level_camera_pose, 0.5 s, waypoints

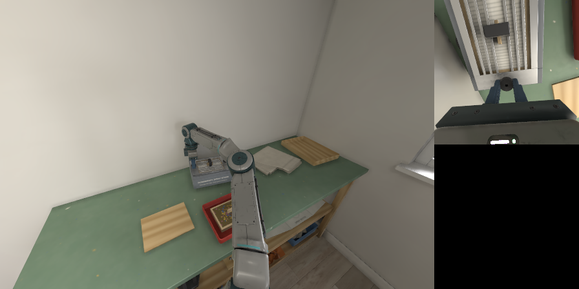R -140 556 723, 0 100 0, 23 0 -97, 26. Base. Camera 1531, 0 50 87, 100 0 0
R465639431500600500523500403026 B500500500

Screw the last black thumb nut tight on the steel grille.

R465639431500600500420500440017
